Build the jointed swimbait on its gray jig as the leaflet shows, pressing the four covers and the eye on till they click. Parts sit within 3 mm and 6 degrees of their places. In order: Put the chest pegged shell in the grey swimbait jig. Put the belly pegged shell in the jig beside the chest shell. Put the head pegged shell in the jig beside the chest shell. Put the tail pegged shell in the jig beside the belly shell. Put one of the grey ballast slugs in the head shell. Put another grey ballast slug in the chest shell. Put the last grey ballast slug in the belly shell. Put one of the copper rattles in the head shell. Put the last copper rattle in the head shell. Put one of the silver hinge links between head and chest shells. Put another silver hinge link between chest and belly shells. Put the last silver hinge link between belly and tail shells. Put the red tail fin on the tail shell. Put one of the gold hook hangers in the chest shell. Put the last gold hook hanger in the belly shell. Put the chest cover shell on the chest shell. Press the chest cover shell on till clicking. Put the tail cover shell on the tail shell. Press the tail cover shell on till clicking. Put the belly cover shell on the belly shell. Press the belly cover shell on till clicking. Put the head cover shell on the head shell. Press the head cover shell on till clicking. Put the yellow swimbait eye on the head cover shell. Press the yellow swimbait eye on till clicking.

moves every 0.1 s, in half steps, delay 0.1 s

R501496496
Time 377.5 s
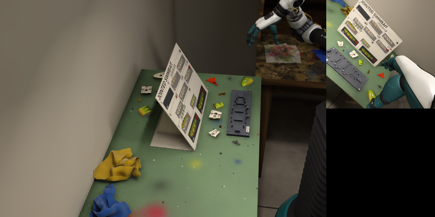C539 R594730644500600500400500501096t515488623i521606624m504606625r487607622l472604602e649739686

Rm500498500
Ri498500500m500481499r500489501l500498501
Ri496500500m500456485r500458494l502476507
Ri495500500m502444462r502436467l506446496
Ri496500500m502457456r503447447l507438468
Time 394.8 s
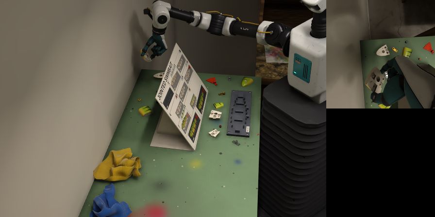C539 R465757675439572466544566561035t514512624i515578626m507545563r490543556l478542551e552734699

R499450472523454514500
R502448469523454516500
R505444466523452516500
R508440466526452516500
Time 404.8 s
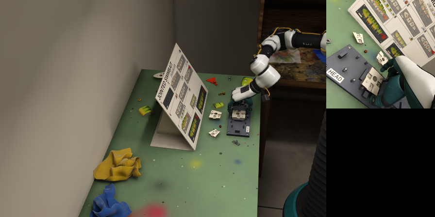C539 R567795611497599513401496509046t515505624i515587626m507544572r490541562l479539558e621743677

R503468497
R501458499r500500501
R501454499
R503462497
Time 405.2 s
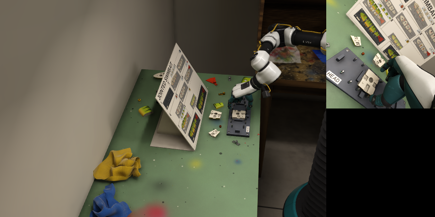C539 R567788611497599513401496509044t515506624i515587626m507544574r490540566l478539559e619737678

R503480497
hold
hold
R510500490491510497500i500501500
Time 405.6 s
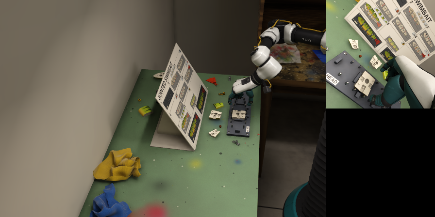C539 R567785611497599513401496509044t515506624i515587626m507544574r490540566l478539559e619735678

R518502481483522495500
R528502474474532492500
R533502471471538489500
R535500472470542488500
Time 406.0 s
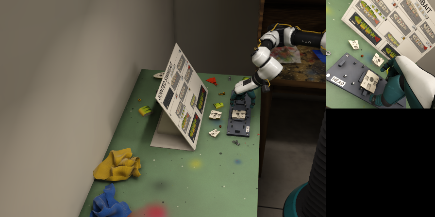C539 R571786607502600499404502526045t515506624i515588626m507544574r490540566l478539559e619742676

R538498475470544485500
R535494481474546484500
R536492485476546482500
R534488488477544481500
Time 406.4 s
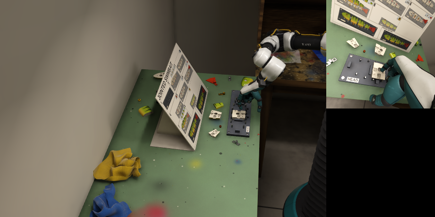C539 R578786601509597477418521554045t515506624i515588626m507544574r490540566l478539559e618747673

R534482491477544481500
R532478489478544482500
R531478488480544481500
R531476485480544481500
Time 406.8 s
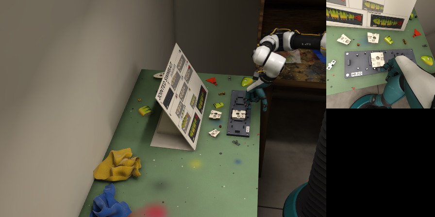C539 R585782599511590458443540571045t515506624i515588626m507544574r490540566l478539559e618744674

R531474482480544481500
R532470478480546478500
R532470475480544478500
R532470475480542478500
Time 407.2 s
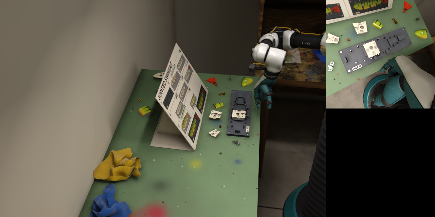C539 R591777595507581442475558578045t515506624i515588626m507544574r490540566l478539559e617743674

R533470474481542476500
R533470471484540476500
R533470471485536478500
R526474475488530480500
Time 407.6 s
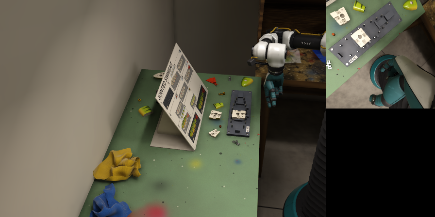C539 R598771589501572431508569572045t515506624i515588626m507544574r490540566l478539559e616746672

R521480481491522486500
R511488488494510492500
R506494494
hold
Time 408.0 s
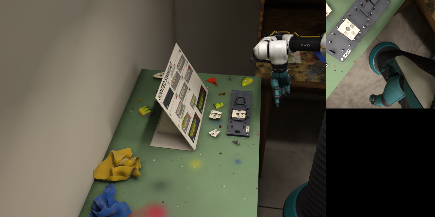C539 R601767587498568427524571566045t515506624i515588626m507544574r490540566l478539559e616746671

hold
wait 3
R503496494
hold
hold
